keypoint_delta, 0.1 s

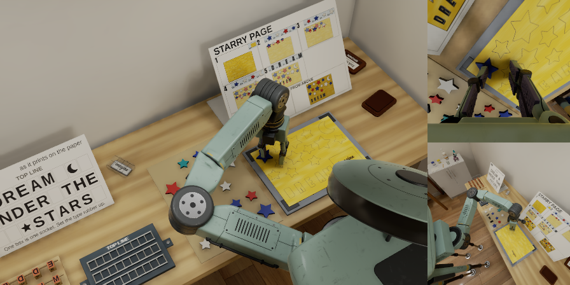R 111 1260 892, 6 100 -2, 95 -6 -30, 42. Base. Camera 2147, -4 80 60, 100 5 0

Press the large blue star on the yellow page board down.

R499500500502500500502500500
